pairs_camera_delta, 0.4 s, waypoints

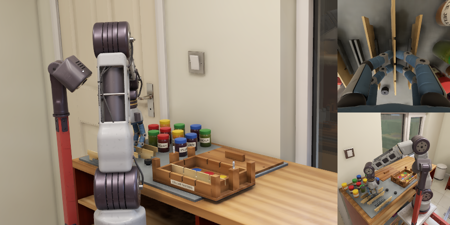R -134 126 2011, 5 97 22, 75 -18 64, 3, tips 18 -7 147, 18 11 146, -18 11 146, -18 -8 147. Base. Camera 601, -5 -97 -22

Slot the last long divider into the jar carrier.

position x=+0 y=-5 z=-1 grip=-3 thumb thumb_x=+0 thumb_y=+29 thumb_z=-18 index index_x=+0 index_y=-38 index_z=-25 middle middle_x=+0 middle_y=-39 middle_z=-26 ring ring_x=+0 ring_y=+38 ring_z=-28 | base forward=+0 left=+0 turn_left=+0.0
